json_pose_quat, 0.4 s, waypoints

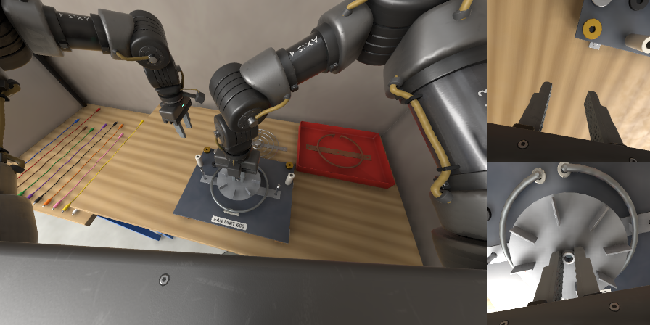R 373 33 141, 0 0 -100, -18 -98 0, 15. L 551 241 163, 0 0 -100, -98 18 0, 41. Base. Head 3 55. Camera 122 5 583, 57 3 -82, 5 -100 0
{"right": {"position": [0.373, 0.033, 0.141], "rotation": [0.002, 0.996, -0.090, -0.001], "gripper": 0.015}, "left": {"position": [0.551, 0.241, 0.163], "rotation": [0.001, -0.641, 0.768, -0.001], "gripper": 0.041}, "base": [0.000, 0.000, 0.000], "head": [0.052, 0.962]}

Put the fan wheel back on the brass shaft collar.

{"right": {"position": [0.374, 0.032, 0.132], "rotation": [0.001, 0.996, -0.090, -0.001], "gripper": 0.009}, "left": {"position": [0.551, 0.240, 0.162]}}
